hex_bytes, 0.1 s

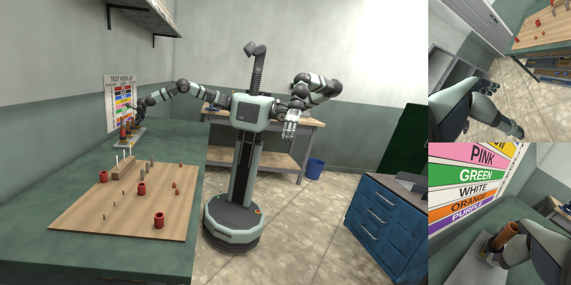R -512 394 1336, -34 94 -3, -4 2 100, 30, tips 13 17 104, 20 59 105, 5 60 105, -9 36 47. L 331 213 780, 0 100 0, 41 0 91, 81, tips 13 10 103, 18 -89 104, 3 -89 105, -11 -90 102. Base. Camera 455, 4 34 94, 99 -11 0

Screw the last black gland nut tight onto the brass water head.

80080080082E7FD7799F380080080080281E80080081D800800800800800800800800800800000800800800800800800800800800800800800800800800
